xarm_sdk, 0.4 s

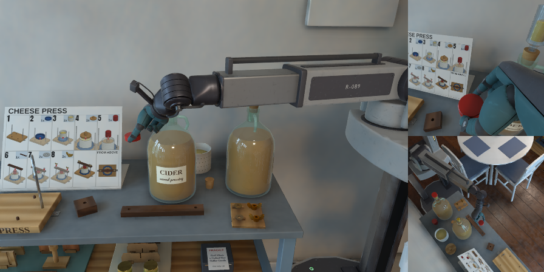R 817 30 275, 59 -3 -81, -6 -100 0, 20, tips 17 16 122, 15 70 123, 7 32 70, -8 29 65, -17 31 57. Base. Camera 672 882 618, -6 -92 -38, -100 6 1
arm.set_servo_cartesian([816.7, 29.6, 274.8, -179.6, -36.2, -3.6])
arm.set_gripper_position(181)
arm.move_thumb(16.5, 16.2, 121.8)
arm.move_index(14.7, 70.0, 122.9)
arm.move_middle(6.9, 32.0, 70.2)
arm.move_ring(-8.0, 28.5, 64.8)
arm.move_little(-16.7, 30.8, 56.7)
base.move(0.0, 0.0, 0.0)

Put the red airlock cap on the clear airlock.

arm.set_servo_cartesian([735.4, 13.0, 355.2, -179.8, -36.2, 5.8])
arm.set_gripper_position(44)
arm.move_thumb(17.5, 28.8, 119.9)
arm.move_index(16.4, 57.0, 120.8)
arm.move_middle(6.8, 32.2, 70.7)
arm.move_ring(-8.4, 28.8, 63.4)
arm.move_little(-15.9, 30.9, 57.5)
base.move(0.1, 0.0, 0.0)
